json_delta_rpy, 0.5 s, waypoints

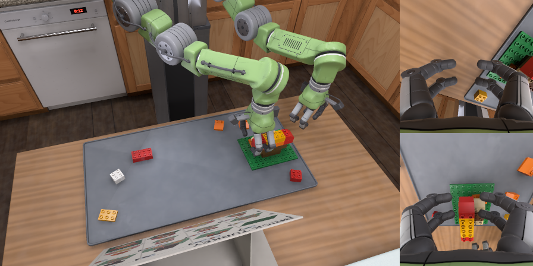R 515 143 86, 0 0 -100, -100 -9 0, 45, tips 18 -31 131, 18 30 131, -18 30 131, -18 -30 131. L 435 354 54, 0 0 -100, 49 -87 0, 34, tips 18 25 131, 18 -25 131, -18 -24 131, -18 25 131. Base. Camera 1042 -136 806, -63 13 -76, 20 98 0

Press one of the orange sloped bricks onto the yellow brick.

{"right": {"position": {"x": -4.9, "y": -14.3, "z": 18.1}, "rotation": {"roll": -0.1, "pitch": 0.1, "yaw": 5.9}, "grip": 0.28, "thumb": {"thumb_x": 0.0, "thumb_y": 4.9, "thumb_z": 0.0}, "index": {"index_x": 0.0, "index_y": -5.0, "index_z": 0.0}, "middle": {"middle_x": 0.0, "middle_y": -4.9, "middle_z": 0.0}, "ring": {"ring_x": 0.0, "ring_y": 4.8, "ring_z": 0.0}}, "left": {"position": {"x": -2.1, "y": -42.4, "z": 16.6}, "rotation": {"roll": 0.0, "pitch": -0.2, "yaw": -7.4}, "grip": 0.26, "thumb": {"thumb_x": 0.0, "thumb_y": -0.1, "thumb_z": 0.0}, "index": {"index_x": 0.0, "index_y": 0.3, "index_z": 0.1}, "middle": {"middle_x": 0.0, "middle_y": -0.3, "middle_z": 0.1}, "ring": {"ring_x": 0.0, "ring_y": 0.3, "ring_z": 0.1}}, "base": {"forward": 0.0, "left": -0.1, "turn_left": 0.0}}
